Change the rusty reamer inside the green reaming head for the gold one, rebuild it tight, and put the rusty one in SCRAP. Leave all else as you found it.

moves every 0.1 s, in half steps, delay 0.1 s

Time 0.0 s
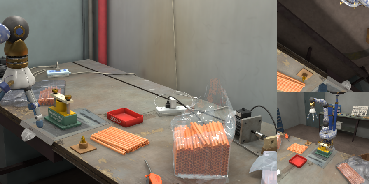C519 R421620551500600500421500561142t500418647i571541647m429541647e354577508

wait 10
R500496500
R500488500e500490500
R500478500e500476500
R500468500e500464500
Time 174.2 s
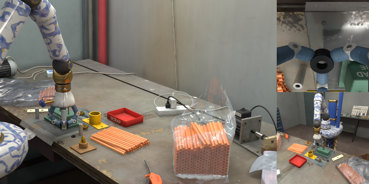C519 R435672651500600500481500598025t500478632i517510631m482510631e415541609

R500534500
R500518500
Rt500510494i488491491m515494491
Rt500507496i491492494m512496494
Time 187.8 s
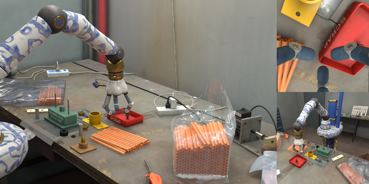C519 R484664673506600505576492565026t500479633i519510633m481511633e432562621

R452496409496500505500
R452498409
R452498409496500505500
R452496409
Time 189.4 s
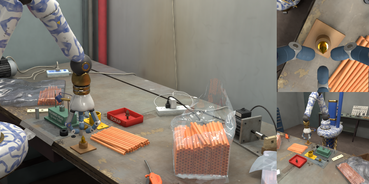C519 R456662621500600500576500565026t500479633i519510633m482511633e415535594

R505544502
R504548502
R500536500
R498520499
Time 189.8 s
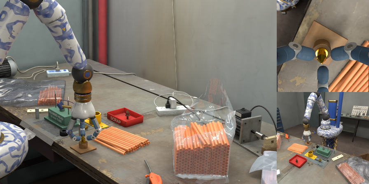C519 R457670621500600500576500565026t500479633i519510633m481511633e420539597

hold
hold
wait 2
Rt500503500i497499500m502498500
Rt500505500i496498500m504497500
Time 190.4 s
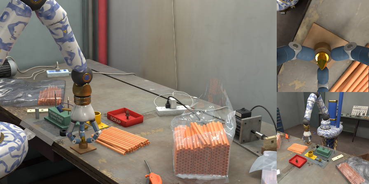C519 R457672621500600500576500565026t500479633i519510633m481511633e422540598

Ri496498500m504497500
Rt500504500i496497500m505498500
Rt500504500i496497500m505498500
Rt500504500i496497500m505498500
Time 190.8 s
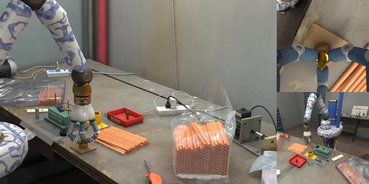C519 R457672621500600500576500565017t500484633i514508633m486508633e422540598

Rt500504500i495498500m505497500
Rt500499500i495498500m500500499
Rt500502498i497499497m503497497
Rt500505496i494497494m507496494
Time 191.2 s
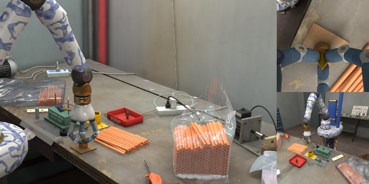C519 R457672621500600500576500565011t500486633i510506634m488507634e422540598

Ri495497495
R500490500
R500480500m506496496
R500472500
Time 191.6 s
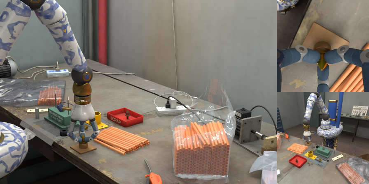C519 R457671621500600500576500565009t500487632i510505632m489507632e422540597

R502470501
R500480500
R500492500
hold
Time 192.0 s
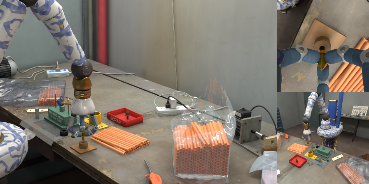C519 R457666621500600500576500565009t500487632i510505632m489507632e418537595

hold
hold
R497478507
R492456518
R480442541
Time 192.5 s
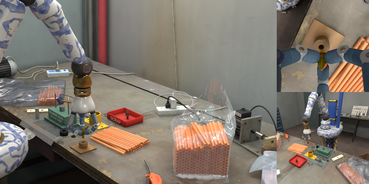C519 R457663622500600500576500565009t500487632i510505632m489507632e417536595

R469442565
R461448583
R457456588t500505497i494497496m507494495
R455464592t500506496i493496495m508494494
